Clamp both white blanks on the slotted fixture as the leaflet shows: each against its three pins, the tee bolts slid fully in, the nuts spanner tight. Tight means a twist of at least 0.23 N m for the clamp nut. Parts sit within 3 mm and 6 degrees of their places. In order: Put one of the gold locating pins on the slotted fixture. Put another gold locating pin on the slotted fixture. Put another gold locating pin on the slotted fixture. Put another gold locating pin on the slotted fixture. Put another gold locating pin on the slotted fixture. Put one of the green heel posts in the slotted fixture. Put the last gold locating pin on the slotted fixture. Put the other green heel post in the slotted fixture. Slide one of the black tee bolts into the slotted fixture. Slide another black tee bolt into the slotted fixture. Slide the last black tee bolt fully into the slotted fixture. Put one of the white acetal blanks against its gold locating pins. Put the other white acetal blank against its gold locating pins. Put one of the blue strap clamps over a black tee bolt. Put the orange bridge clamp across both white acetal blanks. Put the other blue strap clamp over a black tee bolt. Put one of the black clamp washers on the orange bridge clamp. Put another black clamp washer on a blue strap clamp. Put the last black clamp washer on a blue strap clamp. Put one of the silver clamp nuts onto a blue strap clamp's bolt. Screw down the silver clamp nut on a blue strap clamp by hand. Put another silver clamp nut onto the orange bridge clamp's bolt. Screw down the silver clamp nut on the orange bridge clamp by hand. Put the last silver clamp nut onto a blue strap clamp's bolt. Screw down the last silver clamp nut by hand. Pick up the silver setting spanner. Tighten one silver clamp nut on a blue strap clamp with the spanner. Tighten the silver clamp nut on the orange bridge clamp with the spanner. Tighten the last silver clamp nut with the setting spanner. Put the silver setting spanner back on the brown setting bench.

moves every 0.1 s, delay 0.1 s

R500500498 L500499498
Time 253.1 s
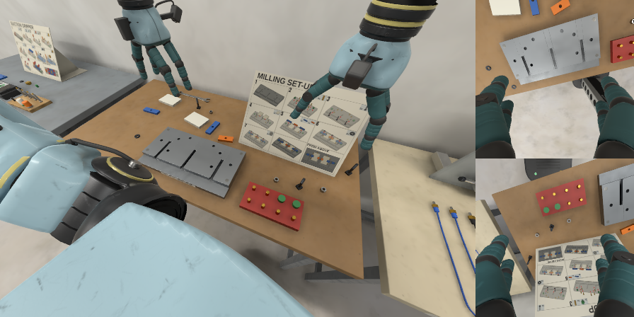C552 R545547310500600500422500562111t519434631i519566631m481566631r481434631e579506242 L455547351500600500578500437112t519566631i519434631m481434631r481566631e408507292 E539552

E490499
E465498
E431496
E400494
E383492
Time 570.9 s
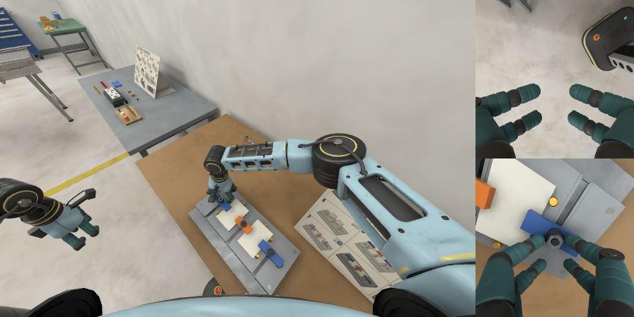C550 R485646327500600499401500516023t518480631i519520631m481520631r481481631e553563303 L389626286500600500582500442029t519523609i519477609m481477609r481523609e377549214 E500550

R489500494501420500500e487500498
R490500492500420500500e488499498
R493500490500420500500e491498499
R495499489500424500500e495499499
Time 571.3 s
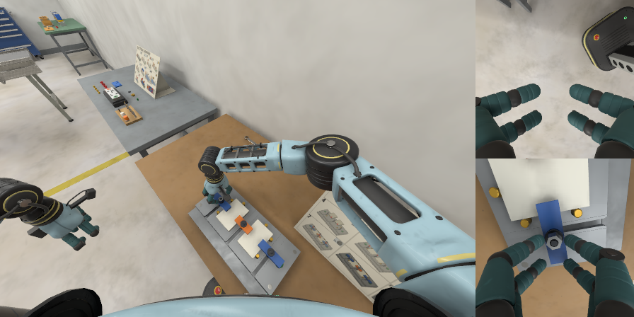C550 R481646325500600500423500436023t518480631i519520631m481520631r481481631e549564302 L389626286500600500582500442029t519523609i519477609m481477609r481523609e377549214 E500550

R497499491500444500500e497500499
Re498500499
hold
hold
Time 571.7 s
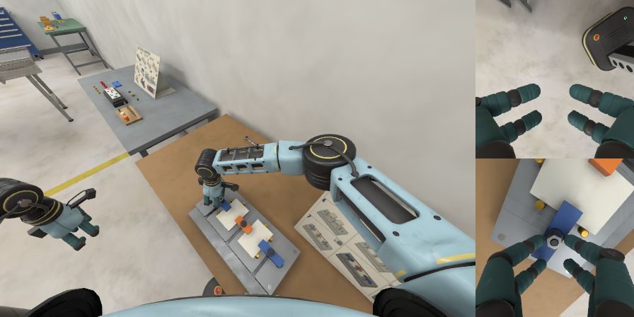C550 R480646323500600500480500402023t518480631i519520631m481520631r481481631e548564302 L389626286500600500582500442029t519523609i519477609m481477609r481523609e377549214 E500550

R501499499500499501500
hold
hold
Rt500506499i500496500m500496500r500504500
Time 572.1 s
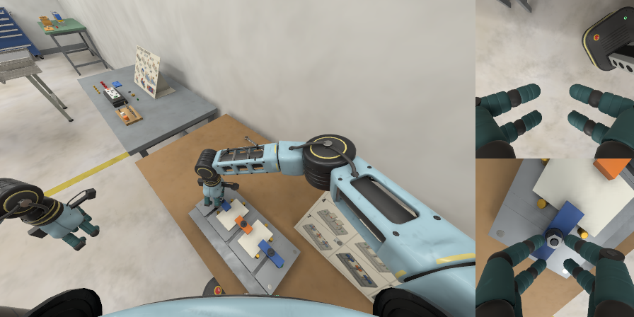C550 R480646323500600499483499401023t518480631i519520631m481520631r481481631e549564302 L389626286500600500582500442029t519523609i519477609m481477609r481523609e377549214 E500550

hold
R501500499m500496500r500504500
Rt500504500i500496500m500496500r500504500
Rt501500500i500499500m500499500r500501500
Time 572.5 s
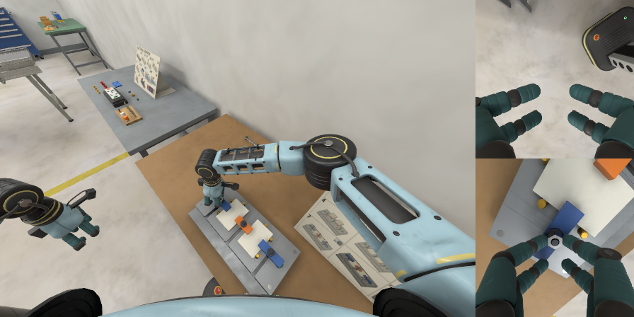C550 R480646323500600499483499401015t518485631i519516631m481516631r481484631e549564302 L389626286500600500582500442029t519523609i519477609m481477609r481523609e377549214 E500550

Rt500506498i500490497m500491497r500509497
Rt500512495i500481492m500482492r500518492
Rt500516492i500476488m500478488r500522488
R501499498500497500500t500515493m500484491r500516491
R501499496501483500500t500516493i500476488
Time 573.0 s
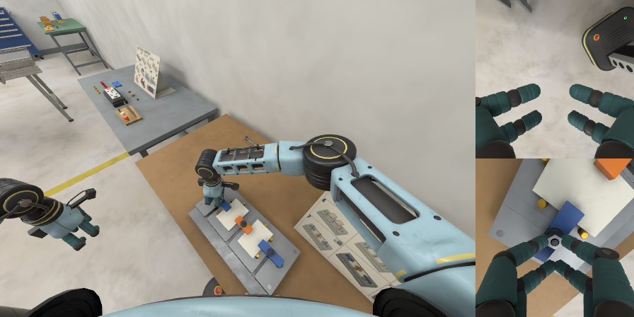C550 R480646323500600499483499401011t519487630i519514630m481506627r481495627e549564302 L389626286500600500582500442029t519523609i519477609m481477609r481523609e377549214 E500550

R501499494501470500500m500485493r500515493
R502498495500471500500m500485492r500515492
R502497497500485500500
R502497502500516500500e499498500
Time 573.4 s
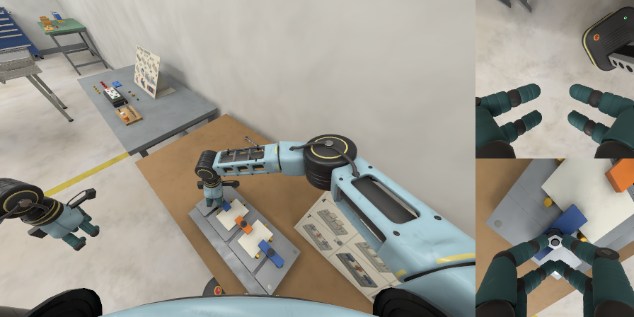C550 R480646322500600500506500400010t519487630i519514630m481506627r481495628e549564302 L389626286500600500582500442029t519523609i519477609m481477609r481523609e377549214 E500550

R502497507500545500500t500515494m500486493r500514493
R504497510500567500500i500477489m500487493r500513493
R506497510500577500500e499500501
R509497509500580499500t500513494i500479490m500488494r500512494e502498501
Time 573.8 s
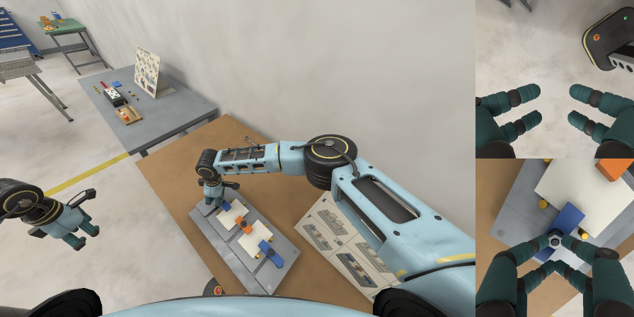C550 R480646323500600500475499403011t519487630i519514631m481506628r481495628e549564302 L389626286500600500582500442029t519523609i519477609m481477609r481523609e377549213 E500550

R511497508500581499500t500512495i500480491m500489495r500510495e505498501
R512498505500582499500i500481491m500491495e507499501
R513498503500582500500t500511496i500482492m500491496r500509496e511499501
R514498500500582500500m500492496r500508496e510499502
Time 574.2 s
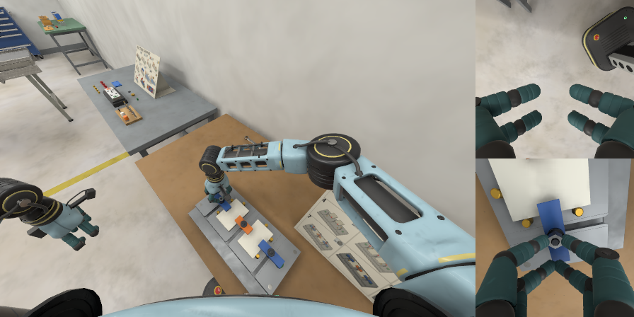C550 R483645326500600500410500456011t519487630i519515631m481506628r481495628e551563302 L389626286500600500582500442029t519523609i519477609m481477609r481523609e378549213 E500550

R514497498500582500500t500510496i500483493e513500501
R513498495500582500500i500484493m500493497r500507497e513499501
R512498492499582500500t500509496m500494497r500506497e512500501
R510498490499582500500i501485494r500505497e510499501
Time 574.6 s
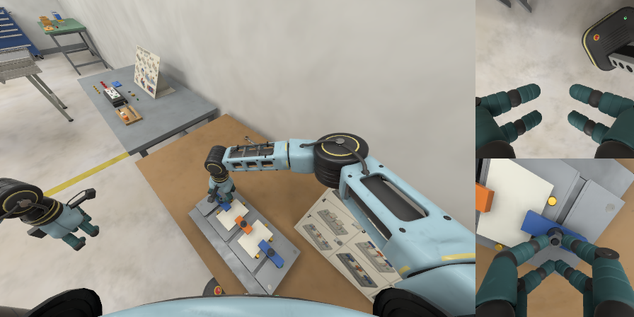C550 R486646326500600500409500541011t519487631i519515631m481506628r481494628e555563303 L389626286500600500582500442029t519523609i519477609m481477609r481523609e377549213 E500550

R508497488499582500500t500509497m500495498
R506497487500582500500i501486495r500505498
R503498487500582500500i501486494r500506497
R500498487500582500500e504503499
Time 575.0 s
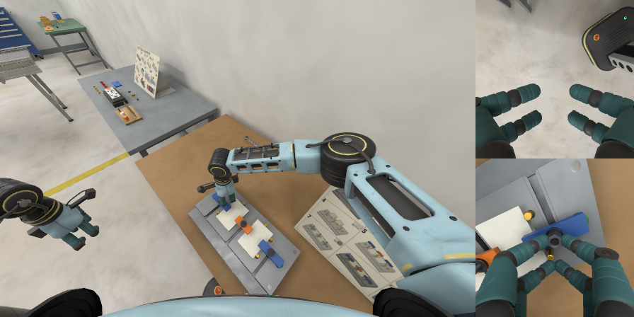C550 R489645324500600500463500593012t519486631i519514631m481506628r481494628e558563303 L389626286500600500582500442029t519523609i519477609m481477609r481523609e377549213 E500550

R498498487500583500500t500509496i501488495m500496498r500504498e501503499
R495499488500582500500t500508497m500497499r500503499e497504499
R493500490500578500500i501490496e496506498
R494500493500558500500r500503499e494504499
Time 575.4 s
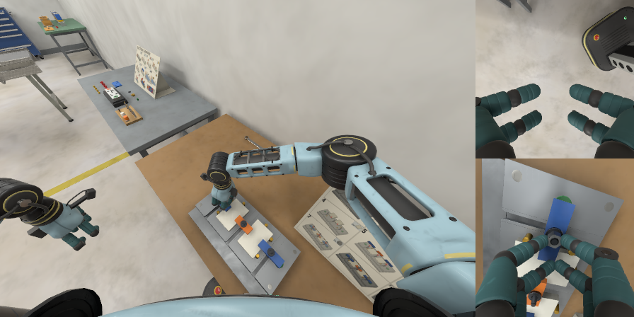C550 R488645320500600500558500582012t518486631i519514631m481506628r481494628e559565303 L389626286500600500582500442029t519523609i519477609m481477609r481523609e377549214 E500550

Rm500498499r500503499e497503499
Rt501508497
hold
hold
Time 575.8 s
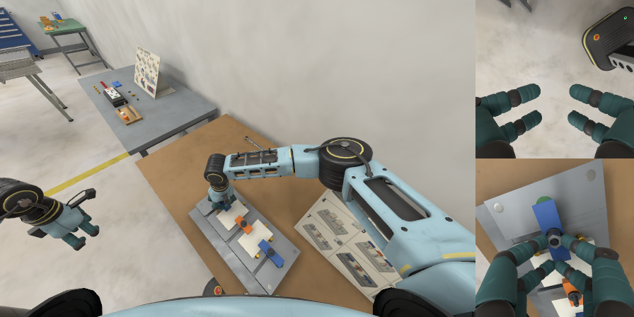C550 R487646318500600500589500545012t518486631i519514631m481507628r481493628e558566303 L389626287500600500582500442029t519523609i519477609m481477609r481523609e377549214 E500550

hold
Rt500506498i500493497m500498499r500502499
Rt500502499i500498499m500499500r500501500
Rt500499500i500501500m500501500r500499500
Rt500497500i500503500m500503500r500497500
Rt500495500i500505500m500505500r500495500
Rt501493499i500507500m500510501r500489501
Rt501495500i500504500m500510502r500489502
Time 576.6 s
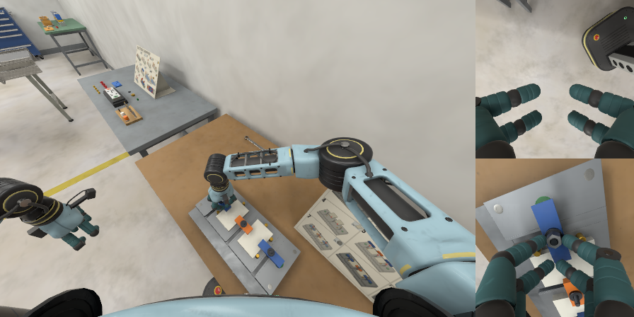C550 R487645318500600500590500544018t518482631i519517631m481510629r481491629e558566303 L389626287500600500582500442029t519523609i519477609m481477609r481523609e377549214 E500550

Rt500498500m500509502r500491502
R501498498
R501493498t500501500r500497501
R501485499
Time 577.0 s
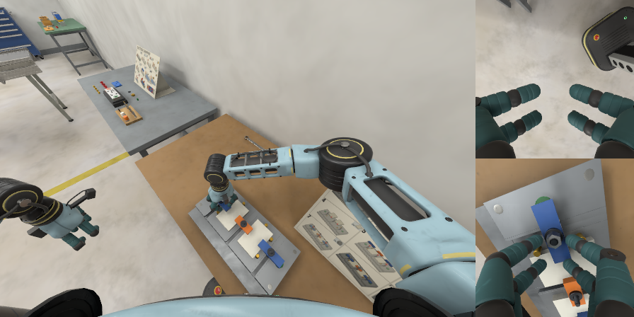C550 R486645318500600500590500544027t518478631i519521631m481520631r481480631e558566303 L389626286500600500582500442029t519523609i519477609m481477609r481523609e377549214 E500550

R501476499
R501471499
R501473499500501500500m500501500
R501478499
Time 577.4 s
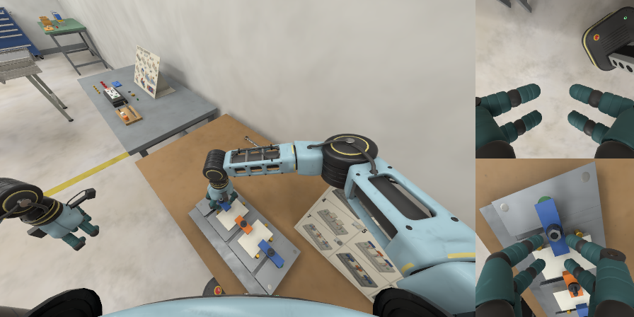C550 R486640318500600500590500544026t519479631i519521631m481521631r481479631e559563303 L389626286500600500582500442029t519523609i519477609m481477609r481523609e377549214 E500550

R501486499
R501493499500500500500
hold
hold
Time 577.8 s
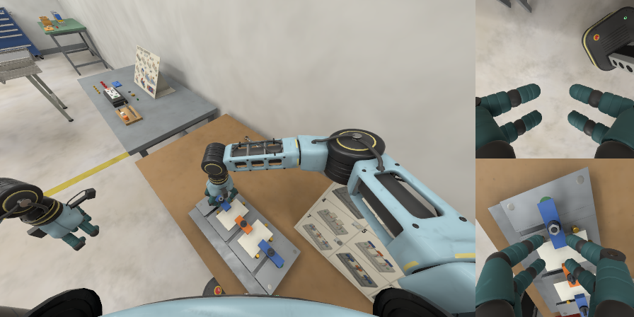C550 R486634318500600500590500543026t519479631i519521631m481522631r481479631e560561304 L389626286500600500582500442029t519523609i519477609m481477609r481523609e377549214 E500550

hold
B500501495
B500504484
B501508472
B501512460
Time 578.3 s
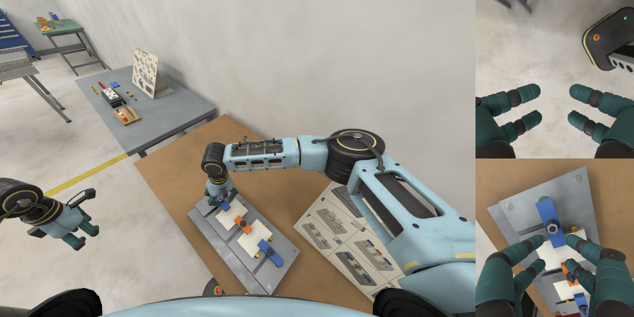C550 R486634318500600500590500543026t519479631i519521631m481522631r481479631e559561304 L389625287500600500582500442029t519523609i519477609m481477609r481523609e377549214 E500550

B501514450
B502517440
B503519432
R502499499 B503521425
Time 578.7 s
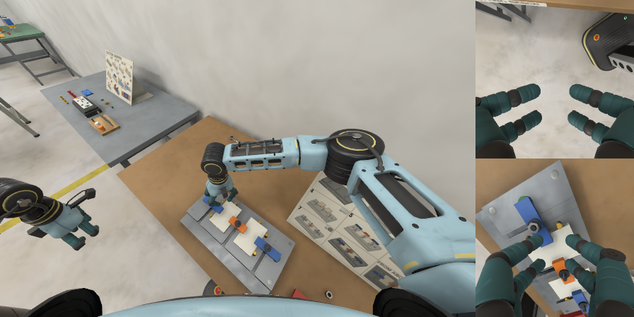C550 R486634318500600500590500543026t519479631i519521631m481522631r481479631e561561302 L389626287500600500582500442029t519523609i519477609m481477609r481523609e376549217 E500550

B503522421
B503523418
B503523417
B503522418
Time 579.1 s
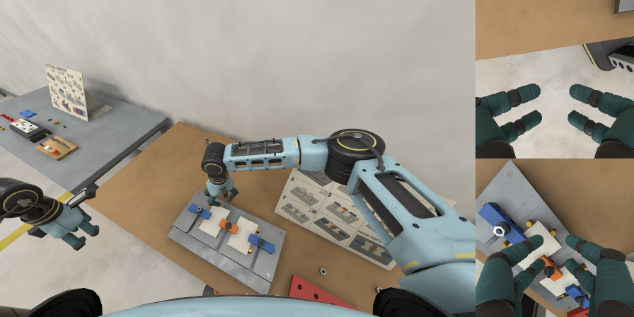C550 R486634318500600500590500543026t519479631i519521631m481522631r481479631e560561304 L389626287500600500582500442029t519523609i519477609m481477609r481523609e377549214 E500550

B503522420
B502521425
B502519431
B502517439
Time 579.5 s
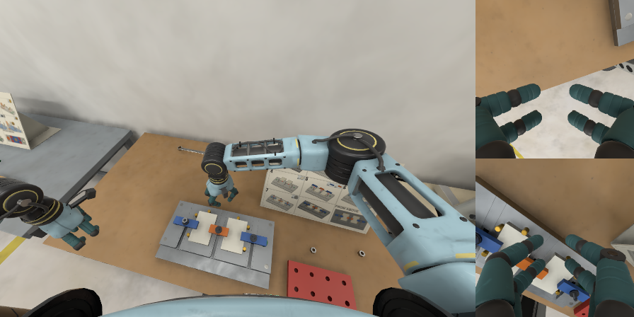C550 R487634318500600500590500543026t519479631i519521631m481522631r481479631e560561304 L389626286500600500582500442029t519523609i519477609m481477609r481523609e377549214 E500550

B502515448
B501512458
B501508469
B500505482
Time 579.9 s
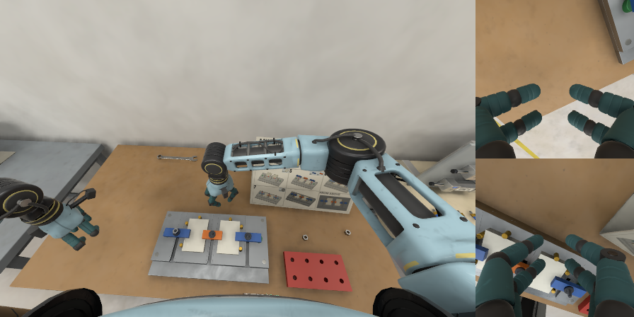C550 R487634318500600500590500543026t519479631i519521631m481522631r481479631e561561303 L389626286500600500582500442029t519523609i519477609m481477609r481523609e377549215 E500550

hold
hold
hold
hold
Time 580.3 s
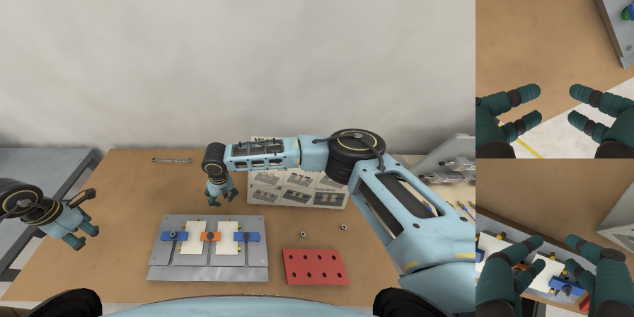C550 R487634318500600500590500543026t519479631i519521631m481522631r481479631e560561304 L389625286500600500582500442029t519523609i519477609m481477609r481523609e377549213 E500550

hold
R508500497500492500500
R517499494500482500500
R531499491500467500500
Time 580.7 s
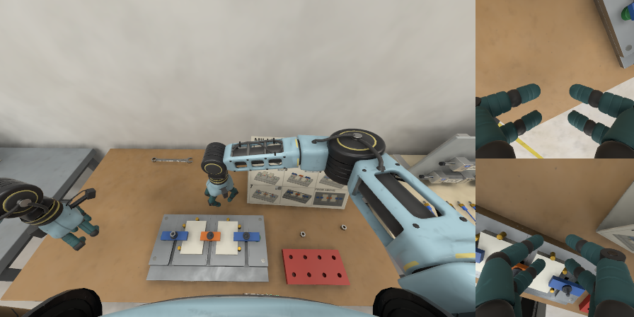C550 R487634318500600500590500543026t519479631i519521631m481522631r481479631e560561304 L389626286500600500582500442029t519523609i519477609m481477609r481523609e377549214 E500550

R542499488500455500500
R552500486500444500500e547489495
R558500484500436500500e553487491
R561499482499432500500e556484487
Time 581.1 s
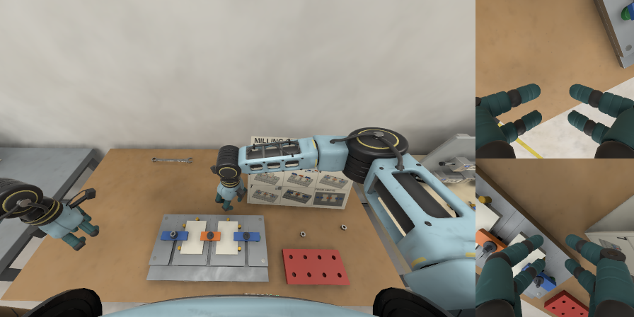C550 R497634315500600501564500577026t519479631i519521631m481522631r481479631e571559303 L389626286500600500582500442029t519523609i519477609m481477609r481523609e377549214 E500550

R563500481499430499500e555486483
R564500481499429499500e556486478
R564500481499428499500e554487474
R564501481499428499500e554488469
